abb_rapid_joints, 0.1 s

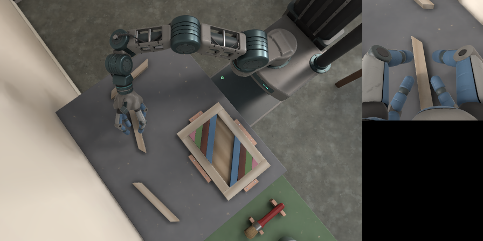R joints 11 27 59 55 -74 42 102, 734 -100 915, 36 62 -70, 35 -78 -51, 53, tips 0 -36 157, 36 0 158, 0 36 157, -37 0 157. Torso joints 545. Base. Camera 682 138 1878, -11 -14 -98, -79 61 0
MoveAbsJ [10.5,27.3,59.4,54.7,-74.3,42.3,102.2], vmax, fine, tool0;
g_MoveTo 52.6;
Set_thumb [0.0,-35.8,157.3];
Set_index [36.0,0.0,157.6];
Set_middle [0.0,35.8,157.0];
Set_ring [-36.5,0.0,157.1];
Set_torso [545.2];
Set_base [0.0,0.0,0.0];

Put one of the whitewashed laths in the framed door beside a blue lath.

MoveAbsJ [10.0,28.0,59.5,55.1,-73.8,42.0,101.4], vmax, fine, tool0;
g_MoveTo 52.8;
Set_thumb [0.0,-36.0,157.4];
Set_index [35.5,0.0,156.9];
Set_middle [0.0,35.3,157.2];
Set_ring [-36.8,0.0,157.1];
